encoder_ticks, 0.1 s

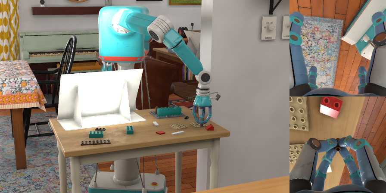R joints 67 69 -113 74 -71 41 -68, 430 -516 793, -1 0 -100, -21 -98 0, 10, tips 0 -11 122, 11 0 123, 0 13 122, -12 0 123. L joints -38 7 2 46 65 -13 96, -131 349 476, 7 -3 -100, 97 -22 8, 126, tips 0 73 123, 73 0 123, 0 -73 123, -73 0 123. Torso joints 515. Base. Camera 338 -2334 1339, -9 97 -23, 100 10 0
2812,2828,759,2889,1239,2516,1280,10,0,-11,122,11,0,123,0,13,122,-12,0,123,1615,2123,2067,2577,2786,1895,3138,126,0,73,123,73,0,123,0,-73,123,-73,0,123,515,0,0,2048

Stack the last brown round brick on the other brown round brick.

2848,2843,730,2970,1187,2501,1376,0,0,1,116,-7,0,111,0,-5,112,7,0,112,1616,2124,2066,2575,2790,1896,3135,126,0,73,123,73,0,123,0,-73,123,-73,0,123,515,0,0,2048
